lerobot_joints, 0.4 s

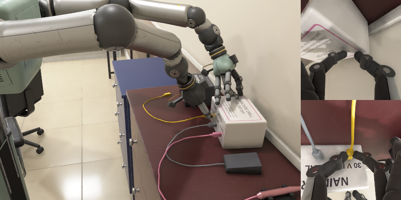R joints 102 14 -121 82 -45 -11 60, 707 -40 1047, 51 13 -85, -17 98 5, 7, tips 0 -14 143, 23 78 145, 0 10 146, -23 78 145. L joints 95 -1 -112 32 -44 24 5, 818 -28 1118, 40 -41 -82, 70 72 -1, 13, tips 0 16 145, 23 -102 130, 0 -15 146, -23 -102 129. Torso joints 860. Camera 450 -929 1575, 5 89 -46, 100 -7 -2
{"right_j1.pos": 101.5, "right_j2.pos": 14.3, "right_j3.pos": -120.5, "right_j4.pos": 82.1, "right_j5.pos": -45.5, "right_j6.pos": -11.3, "right_j7.pos": 60.0, "right_grip.pos": 5, "right_thumb_x.pos": 0.0, "right_thumb_y.pos": -14.1, "right_thumb_z.pos": 143.3, "right_index_x.pos": 23.0, "right_index_y.pos": 78.0, "right_index_z.pos": 145.0, "right_middle_x.pos": 0.0, "right_middle_y.pos": 10.2, "right_middle_z.pos": 145.8, "right_ring_x.pos": -23.0, "right_ring_y.pos": 77.6, "right_ring_z.pos": 144.9, "left_j1.pos": 94.7, "left_j2.pos": -1.2, "left_j3.pos": -112.1, "left_j4.pos": 32.4, "left_j5.pos": -43.8, "left_j6.pos": 23.5, "left_j7.pos": 5.0, "left_grip.pos": 10, "left_thumb_x.pos": 0.0, "left_thumb_y.pos": 15.6, "left_thumb_z.pos": 144.6, "left_index_x.pos": 23.0, "left_index_y.pos": -101.9, "left_index_z.pos": 129.9, "left_middle_x.pos": 0.0, "left_middle_y.pos": -14.9, "left_middle_z.pos": 146.2, "left_ring_x.pos": -23.0, "left_ring_y.pos": -102.3, "left_ring_z.pos": 129.1, "t1.pos": 859.9}

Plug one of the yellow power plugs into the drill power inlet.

{"right_j1.pos": 101.5, "right_j2.pos": 14.5, "right_j3.pos": -120.4, "right_j4.pos": 82.4, "right_j5.pos": -44.9, "right_j6.pos": -11.5, "right_j7.pos": 59.5, "right_grip.pos": 0, "right_thumb_x.pos": 0.0, "right_thumb_y.pos": 17.0, "right_thumb_z.pos": 125.1, "right_index_x.pos": 23.0, "right_index_y.pos": 77.1, "right_index_z.pos": 145.0, "right_middle_x.pos": 0.0, "right_middle_y.pos": -35.9, "right_middle_z.pos": 108.7, "right_ring_x.pos": -23.0, "right_ring_y.pos": 77.7, "right_ring_z.pos": 144.8, "left_j1.pos": 93.6, "left_j2.pos": -2.7, "left_j3.pos": -113.6, "left_j4.pos": 29.1, "left_j5.pos": -44.5, "left_j6.pos": 25.9, "left_j7.pos": 5.2, "left_grip.pos": 19, "left_thumb_x.pos": 0.0, "left_thumb_y.pos": 27.3, "left_thumb_z.pos": 148.5, "left_index_x.pos": 23.0, "left_index_y.pos": -103.9, "left_index_z.pos": 128.0, "left_middle_x.pos": 0.0, "left_middle_y.pos": -15.3, "left_middle_z.pos": 146.3, "left_ring_x.pos": -23.0, "left_ring_y.pos": -102.3, "left_ring_z.pos": 128.8, "t1.pos": 859.0}
